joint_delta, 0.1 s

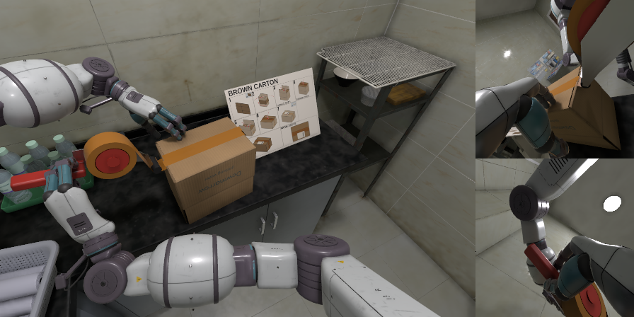R joints 59 -3 -96 98 -85 -69 98, 466 428 300, 84 54 -1, -3 5 100, 13, tips 31 39 153, 29 76 154, 5 71 151. L joints 95 55 -91 73 147 -77 -109, 713 295 223, 8 -40 -91, 34 87 -36, 90, tips 21 -3 153, 30 -113 155, 6 -113 154. Torso joints 526. Base. Head 6 46. Camera 159 8 703, 69 7 -72, 10 -100 0

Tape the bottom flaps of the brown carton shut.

R468494520486466539488487t488531487i501476490m500498499 L503501494507484512503485t500500500i501511500m500500500 B500500500
